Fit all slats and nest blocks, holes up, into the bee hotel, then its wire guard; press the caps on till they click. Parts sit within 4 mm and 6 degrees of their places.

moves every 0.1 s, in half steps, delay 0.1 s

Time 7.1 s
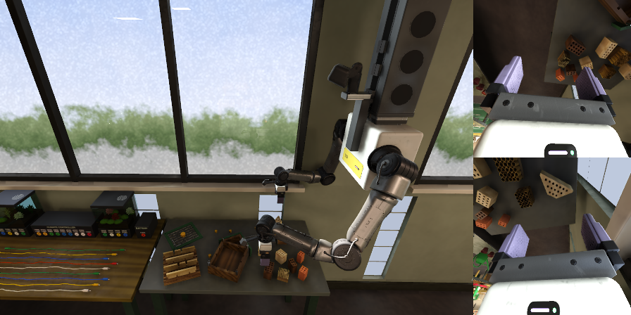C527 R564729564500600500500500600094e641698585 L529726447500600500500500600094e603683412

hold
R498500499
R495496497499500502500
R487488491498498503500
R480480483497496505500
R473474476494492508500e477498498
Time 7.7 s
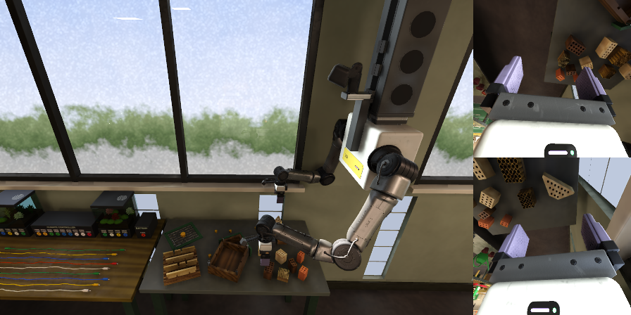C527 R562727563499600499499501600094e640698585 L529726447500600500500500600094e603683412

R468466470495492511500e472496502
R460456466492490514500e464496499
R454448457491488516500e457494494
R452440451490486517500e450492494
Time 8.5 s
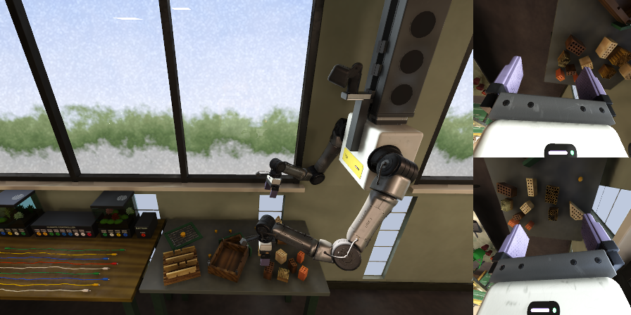C527 R544704544478596484478511597094e623695583 L529726447500600500500500600094e603683412

R459394426489474526500e427474489
R465386426489472526500e424468490
R471378420489470529500e419462489
R480376422491468530500e418456488
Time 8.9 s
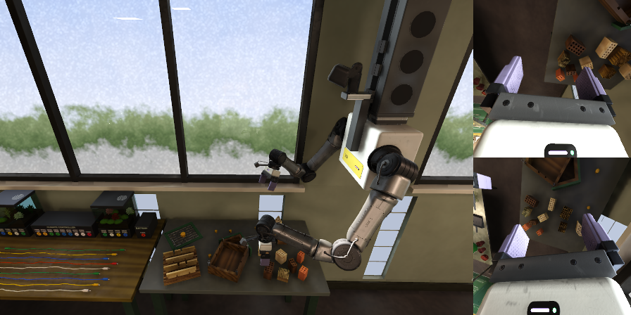C527 R536681528465589471458513590094e607690581 L529726447500600500500500600094e603683412

R486374426493468530500e418450488
R488370435495468531500e416440487
R487366442497470532500e416434487
R486364451498472533500e419426486
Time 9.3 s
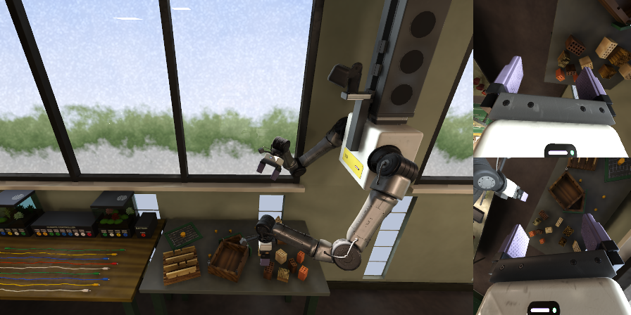C527 R533654513454578458436504577094e590679578 L529726447500600500500500600094e603683412

R484358457499472536500e422418486
R485354460500474537500e424410485
R491354461503474537500e428406483
R501354461505474538500e435398481
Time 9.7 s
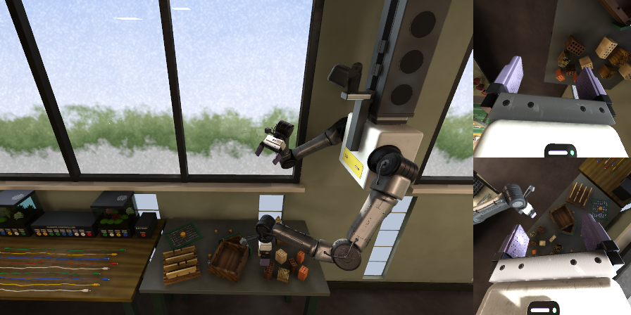C527 R530624504445565448424486563094e573662575 L529726447500600500500500600094e603683412

R510354463505476538500e443394484
R520354462506476539500e450388484
R532354462508476540500e457382481
R542358461508476540500e466380486
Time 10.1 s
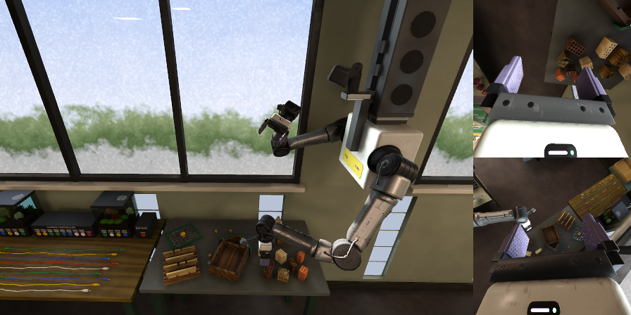C527 R533593496438551440421461547094e560639571 L529726447500600500500500600094e603683412

R545366461508480537500e476380483
R543374457508484533500e484380478
R531384451505490523500e491378474 Le501500498
R515392444502496514500e501378471
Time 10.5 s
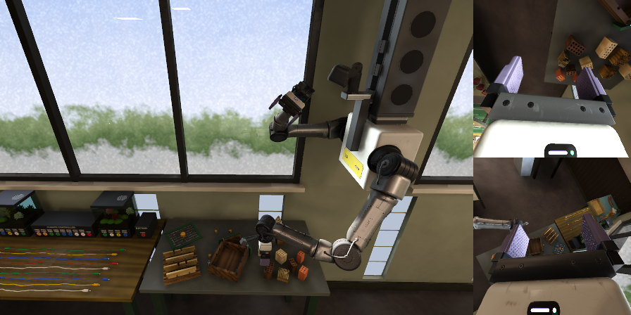C527 R543565487435539434429439534094e554614566 L529726447500600500500500600094e603683412

R503400441497504508500e509382470
R497404442495508504500e517386470
R495408445493510503500e524390470
R496408450492512504500e530396472
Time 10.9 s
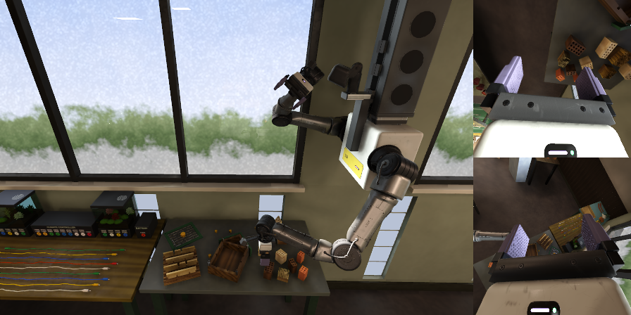C527 R543544475432535436433436537094e556588560 L529726447500600500500500600094e603683412

R501410454491514506500e537400472
R504412461491514506500e541406473
R507414463490514507500e546412474
R508416469490512507500e546420477
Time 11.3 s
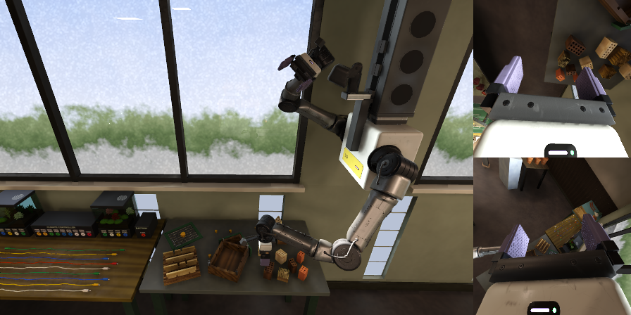C527 R544525465425529441439436547094e564567554 L529726447500600500500500600094e603683412

R510420475490512507500e548428478
R514422480489512509500e550434479
R517426483489512509500e551440480
R518430486489512509500e550446482
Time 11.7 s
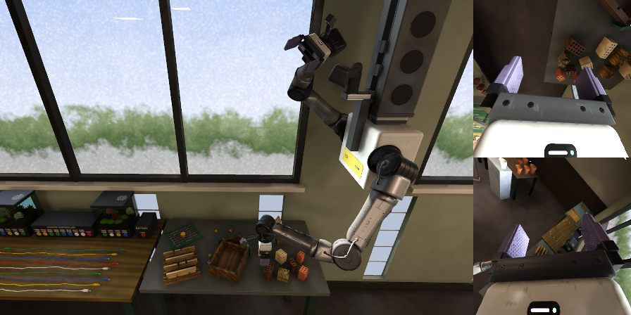C527 R546508460418520446448436556094e574551549 L529726447500600500500500600094e603683412

R517434490489510509500e547452482
R517438493489510509500e545458485
R521444495490508507500e542464486
R520450497490506507500e538468488
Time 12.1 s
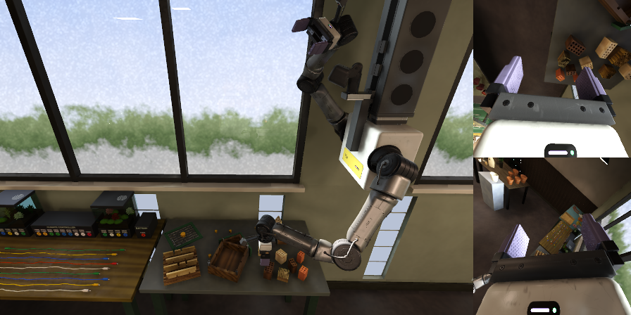C527 R550494458413511452456438565094e584540545 L529726447500600500500500600094e603683412

R517456500493506507500e534474490
R516462499493506507500e529478491
R516468499494504505500e523482492
R510476500497502505500e516488494
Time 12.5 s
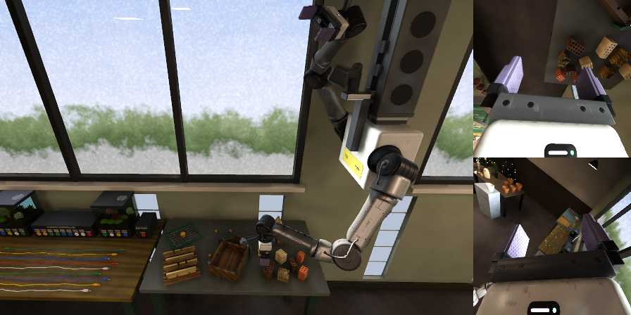C527 R554485458411504455462440571094e592535543 L529726447500600500500500600094e603683412

R507482500498502503500e513492495
R504490501
hold
hold
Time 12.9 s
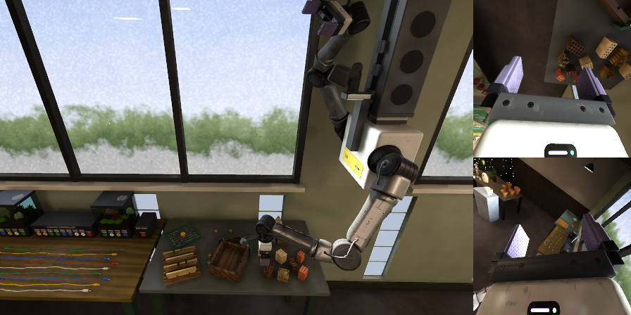C527 R555482458410501456464441572094e595533542 L529726447500600500500500600094e603683412

R500500500
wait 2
R500510500e500508500 L500510500e500510500
R500526500e500524500 L500526500e500526500
R500540500e500540500 L502540501e502540501
R500544500e500544500 L500544500e500544500
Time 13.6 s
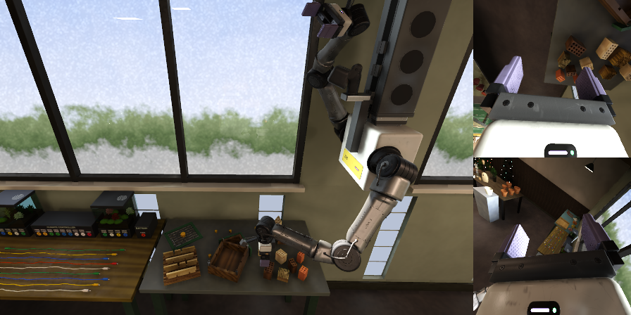C527 R555485458410501456464441572094e595535542 L529729447500600500500500600094e603686412

R500540500e501542498 L500540500e500542500
R500528500e501530498 L500528500e500532500
L500510500
hold
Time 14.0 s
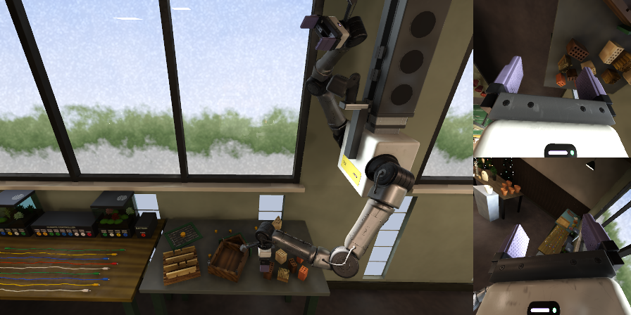C527 R555493458410502456464441572094e595543542 L529737447500600500500500600094e603694412

hold
hold
hold
B501500498
B506500492
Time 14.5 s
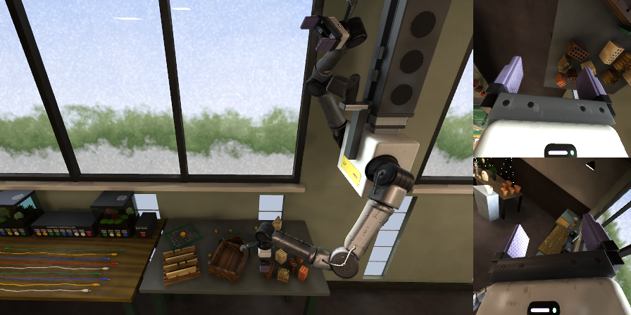C527 R555493458410501456464441572094e595543542 L529737447500600500500500600094e603694412

B513500482
B522500470
B530501458
B537502448
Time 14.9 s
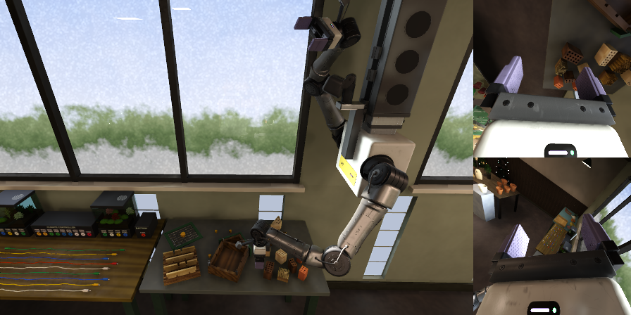C527 R548493463408501460467441574094e592543545 L522737453500600500505500600094e594694415

B543503440
B549505433
B554509427
B557513423
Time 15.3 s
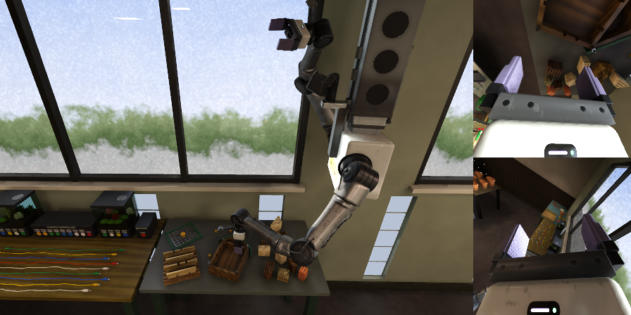C527 R525493481403501476480441578094e582543555 L497737476500600500522500598094e562694427

B559516420
B558520419
B556523419
B553525421
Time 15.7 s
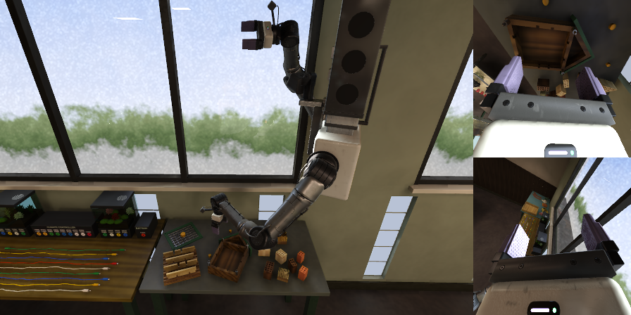C527 R498493507400501499499441580094e570543566 L469737509500600500544500590094e521694446

B549527425
B543528430
B537526438
B531524445
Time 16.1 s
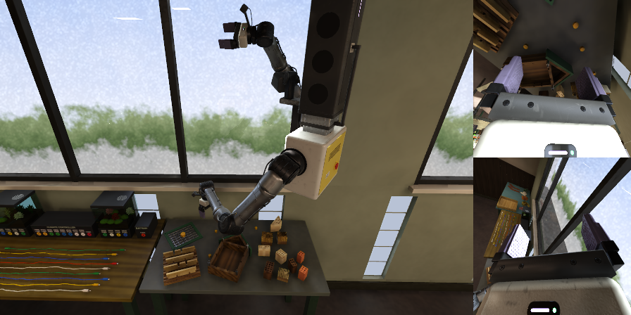C527 R478493532402501521516441579094e561543573 L450737540500600500562500578094e487694467

B524521455
B518517465
B512512477
B506506488
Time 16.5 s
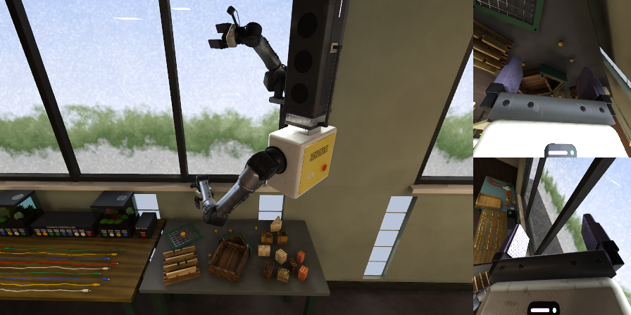C527 R469493547406501534527441576094e557543576 L442737558500600500573500569094e469694481

hold
hold
hold
hold
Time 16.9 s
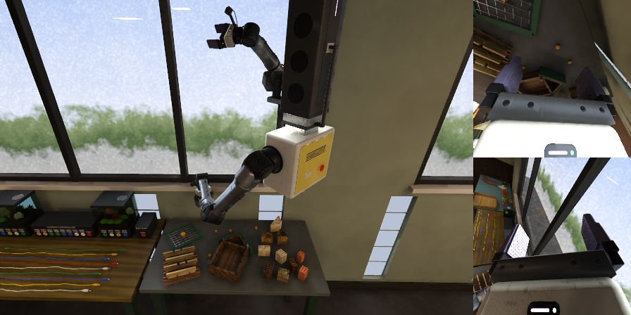C527 R468493549407501537529441575094e557543577 L442737561500600500574500567094e466694483

L498500499500500500460
L494506488500494500460
L486514478500486500460
L476524458500476500500
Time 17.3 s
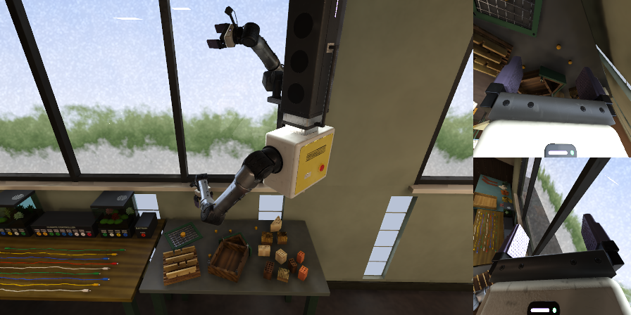C527 R468493549407501537529441575094e557543577 L441738560500600500572500569094e466694483

L466532444500468500500
L462536433500464500460
L460538432500462500460
L460538432500460500460
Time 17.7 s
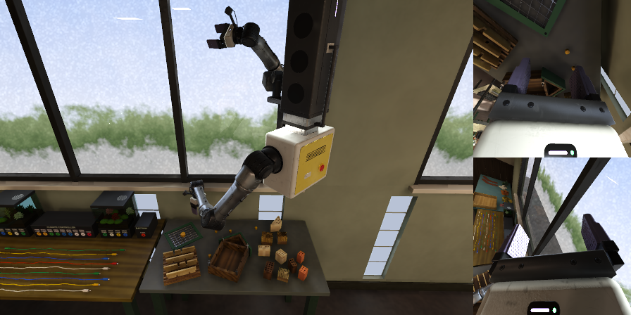C527 R468493549407501536529441575094e557543577 L434744548500600500554500584065e467696475

L460540432500460500460
L459538434499460502467
L460538432499460502500
L460538432500462500500
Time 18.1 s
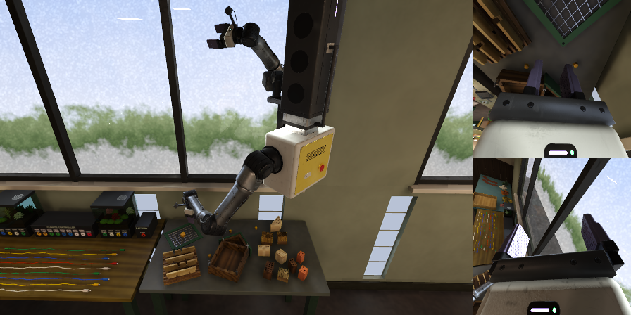C527 R468493549407501536529441575094e557543577 L425753533500600500527500596029e469697466

L460540432500462500500
L459540434500462500500
L459542434500462500500
L460546432500460500500
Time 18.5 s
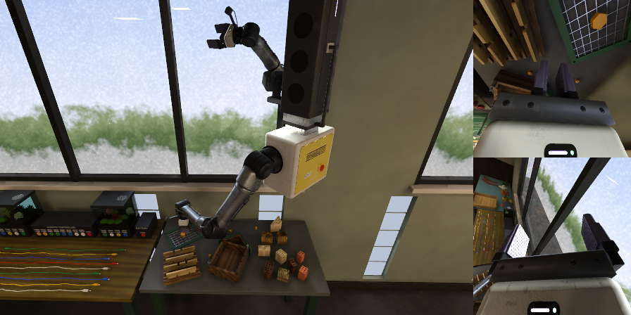C527 R468493549407501536529441575094e557543577 L417761519501600500500500600018e471698461

L462550433499462502500
L468552445499468502500
L474552457500474500500
L485544477502484501500
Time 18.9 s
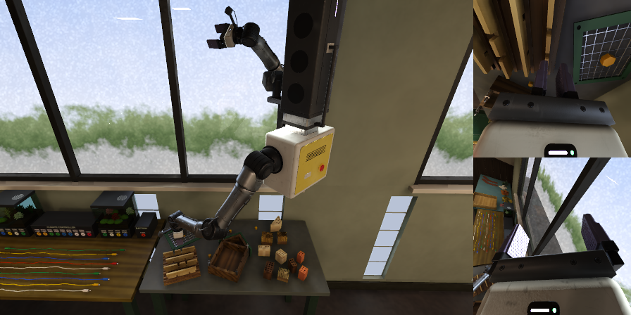C527 R468493549407501537529441575094e557543577 L410772506500600500474500597018e471697460

L494530491
L500516497
hold
L500500500
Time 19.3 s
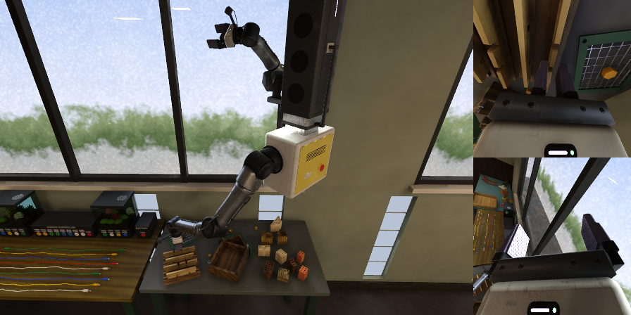C527 R468493549407501537529441575094e557543577 L408778504500600500469500595018e470698463

hold
L500502500
L500512500
L500522500
L502530501
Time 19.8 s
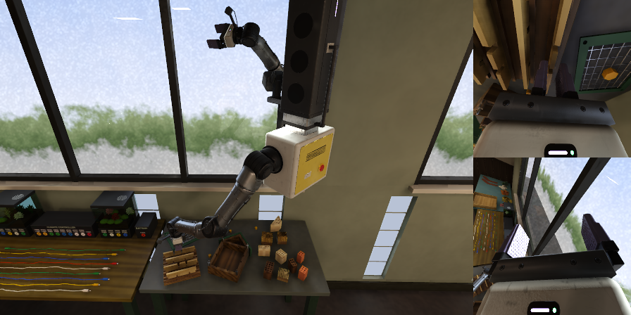C527 R468493549407501537529441575094e557543577 L408779504500600500470500595018e470698463

L499534502
L500530500
L500522500500500500482
L501512498
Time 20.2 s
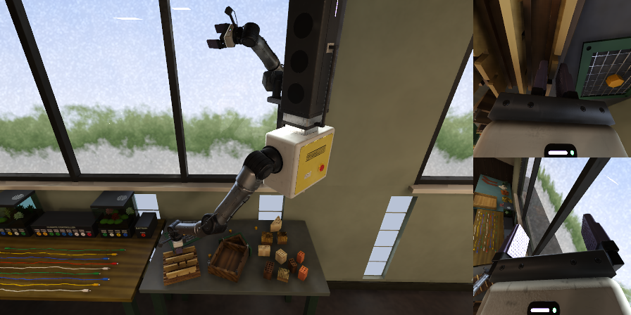C527 R468493549407501537529441575094e557543577 L408785504500600500469500595018e469697469

hold
hold
L500500500
hold
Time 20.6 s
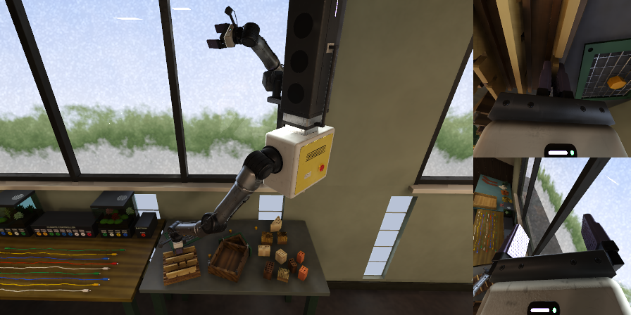C527 R468493549407501537529441575094e557543577 L408786504500600500470500595008e469697470

L500498500
L500486500
L500470500
L503446500500504500500
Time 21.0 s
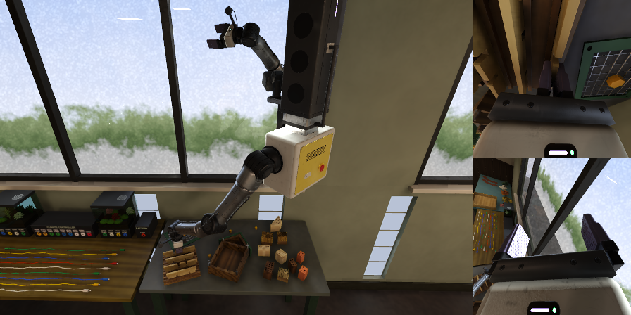C527 R468493549407501537529441575094e557543577 L408785504500600500470500595008e469697469

L512428497500510500500
L539428491500530500500e518500417
L567442486498550499500
L585464484498562499500
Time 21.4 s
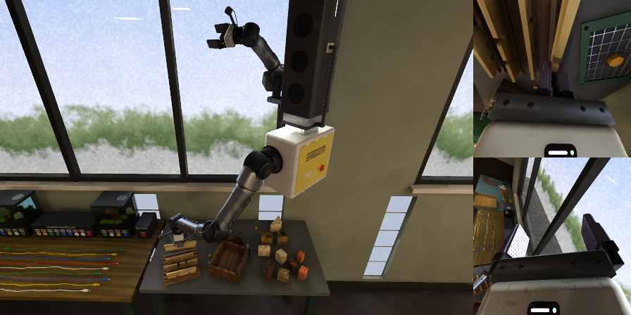C527 R468493549407501536529441575094e557543577 L414771503499600500484500599008e473698456

L587478486501566498500
L588486484501568498500
L586490483500568497500
L588496484498568499500
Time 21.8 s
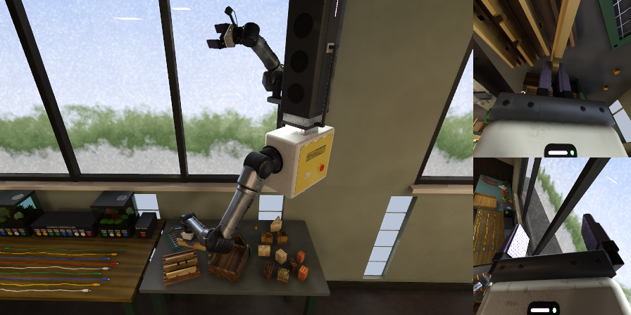C527 R468493549407501536529441575094e557543577 L432766500499600500531500595008e478696439

L585498484500566500500
L586498483501566498500
L585498484501566498500
L585498484498566499500
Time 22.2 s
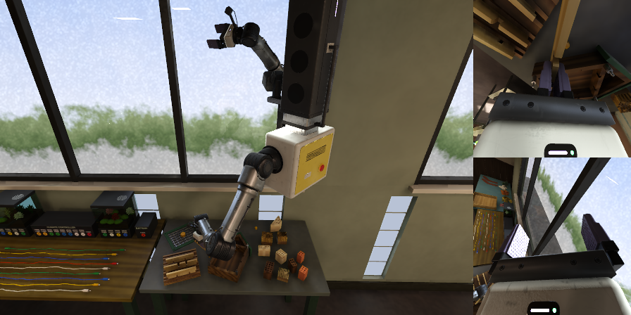C527 R468493549407501536529441575094e557543577 L450765497500600500572500569008e480691428

L586498483500566500500
L586498483500566500500
L586500483500566500500
L584502486498566499500
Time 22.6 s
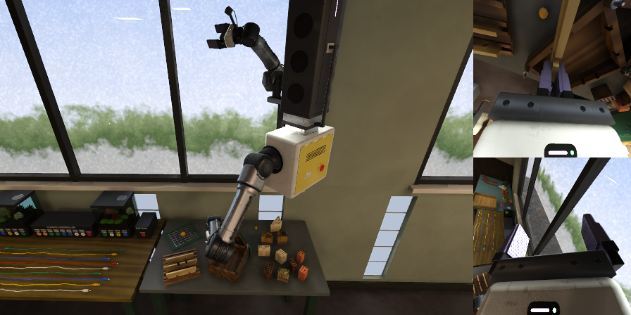C527 R468493549407501537529441575094e557543577 L468765493499600500596501528008e480686420

L583504483500564497500
L579510485501560498500
L574516486500556500500
L553522491500540500500
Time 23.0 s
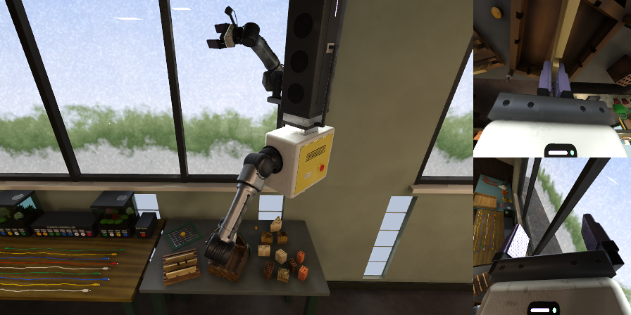C527 R468493549407501537529441575094e557543577 L487767490500600500597500477008e480684417

L531526495500524500500
L511526498
L503520500
L500510500500500500500
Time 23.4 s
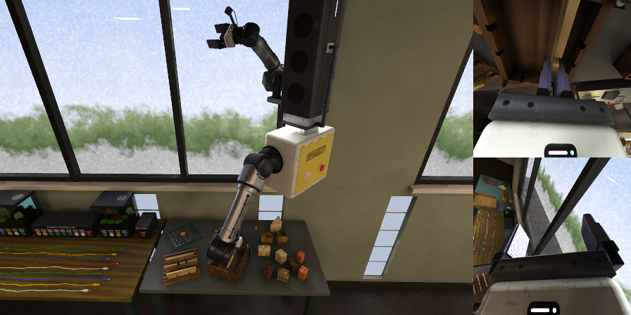C527 R468493549407501537529441575094e557543577 L491771490500600500594500467008e482686418

hold
L500500500
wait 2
L500504500
L500510500
L502512501
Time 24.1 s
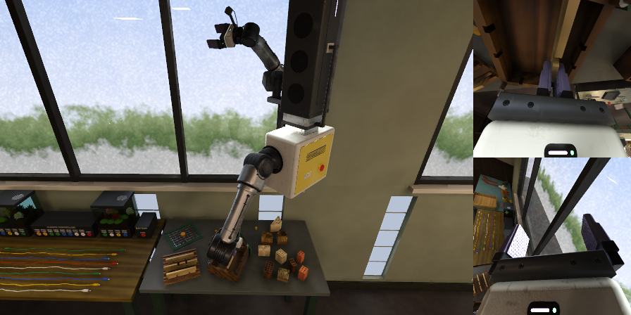C527 R468493549407501537529441575094e557543577 L491772489500600500594500467008e482686419

L500512500
L500516500
L500520500
L502522501
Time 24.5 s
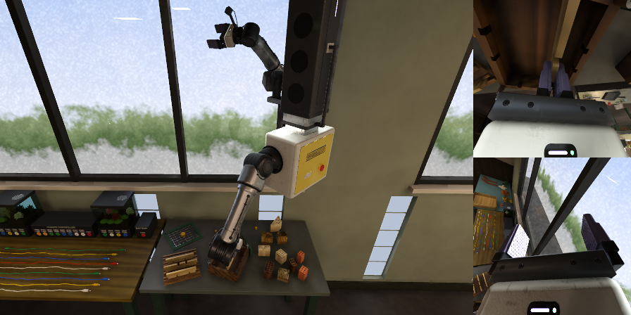C527 R468493549407501537529441575094e557543577 L491775489500600500594500467008e483687420

L500520500
L497516500
L499510502
L500506500
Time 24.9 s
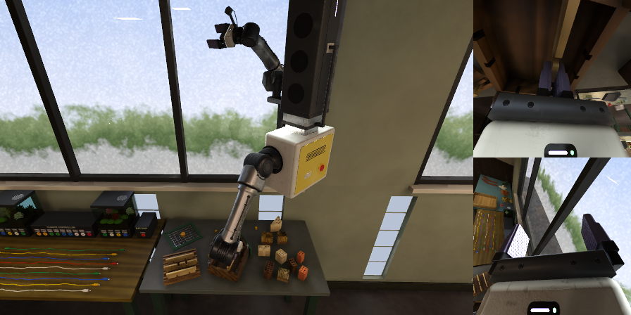C527 R468493549407501537529441575094e557543577 L491780490500600500594500467008e484689421

L500506500
L500506500
hold
L500502500
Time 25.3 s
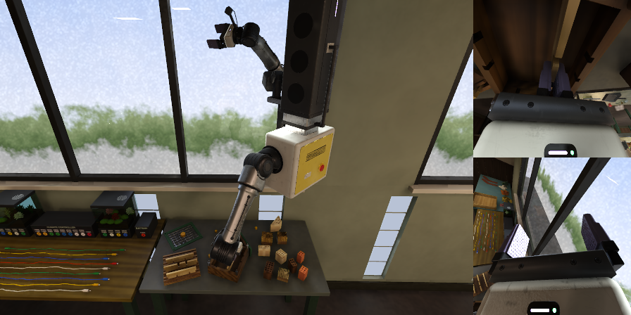C527 R468493549407501537529441575094e557543577 L491781490500600500594500467008e485690422

hold
L500500500
hold
L500500500
L500508500
L500516500
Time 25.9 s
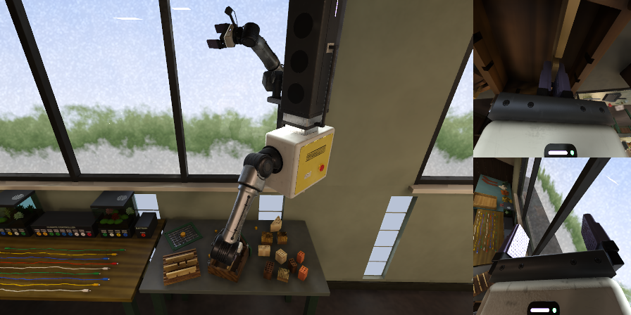C527 R468493549407501537529441575094e557543577 L491781490500600500594500467008e485690422

L500520500
L500518500500500500510
L501510498500500500507
hold
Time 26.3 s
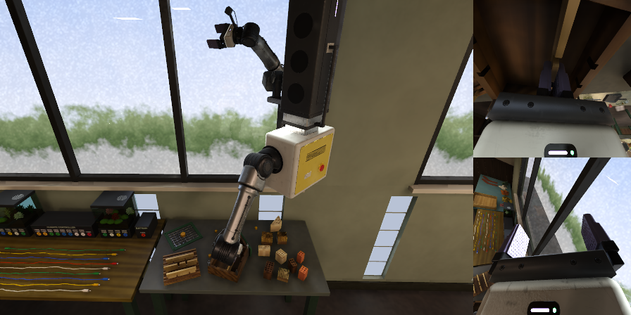C527 R468493549407501537529441575094e557543577 L491785490500600500594500467008e486691423

L500500500
hold
hold
hold
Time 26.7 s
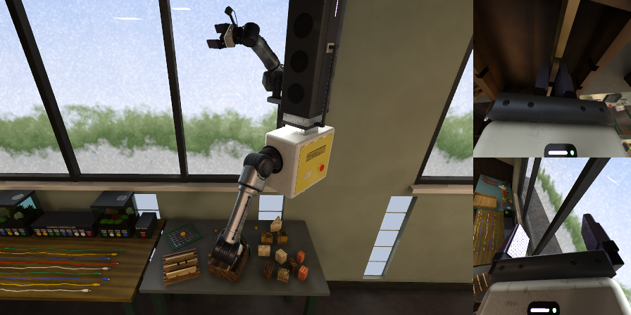C527 R468493549407501537529441575094e557543577 L491785490500600500594500467015e486692423

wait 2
L500484500
L500462500
L497432498
L487414498500504500500
